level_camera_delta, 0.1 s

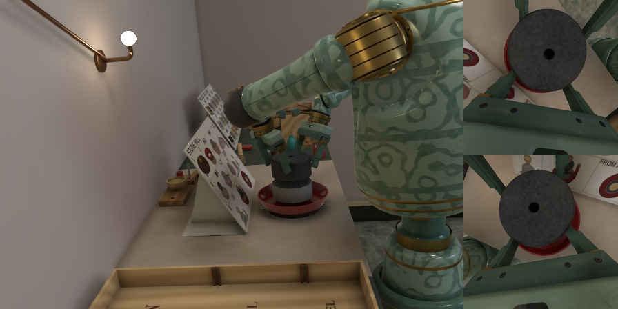R 184 456 1332, -42 88 -24, -46 2 89, 95. L 93 449 1287, 25 96 12, 47 -2 -88, 95. Base. Camera 603, -3 30 95, 99 10 0

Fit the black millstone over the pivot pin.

R493496494498500503497 L512496504503500496496 B500500500
